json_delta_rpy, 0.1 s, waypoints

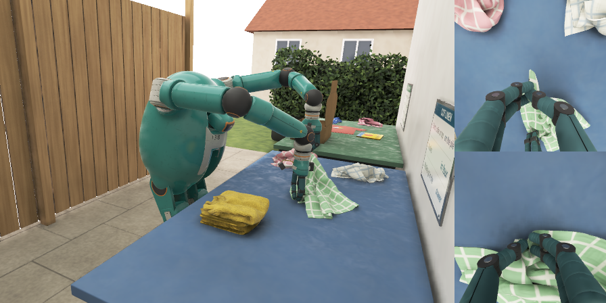R 525 -72 839, 1 0 -100, -47 88 0, 0, tips 0 -12 146, 12 6 148, -12 6 148. L 497 175 954, 1 2 -100, 100 -1 1, 0, tips 0 0 145, 12 -2 146, -12 -5 147. Base. Camera 761 -1164 1290, -43 87 -26, 89 45 4

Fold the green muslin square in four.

{"right": {"position": {"x": -0.4, "y": -0.9, "z": -1.6}, "rotation": {"roll": 0.0, "pitch": 0.1, "yaw": 0.0}, "thumb": {"thumb_x": 0.0, "thumb_y": 27.7, "thumb_z": -14.4}, "index": {"index_x": 0.0, "index_y": -19.7, "index_z": -11.3}, "middle": {"middle_x": 0.0, "middle_y": -21.3, "middle_z": -11.1}}, "left": {"position": {"x": 0.2, "y": -0.2, "z": -0.3}, "rotation": {"roll": 0.2, "pitch": -0.1, "yaw": 0.1}, "grip": 0.01, "thumb": {"thumb_x": 0.0, "thumb_y": -22.7, "thumb_z": -14.9}, "index": {"index_x": 0.0, "index_y": 17.4, "index_z": -9.7}, "middle": {"middle_x": 0.0, "middle_y": 20.0, "middle_z": -10.8}}, "base": {"forward": -0.2, "left": 0.1, "turn_left": 0.0}}
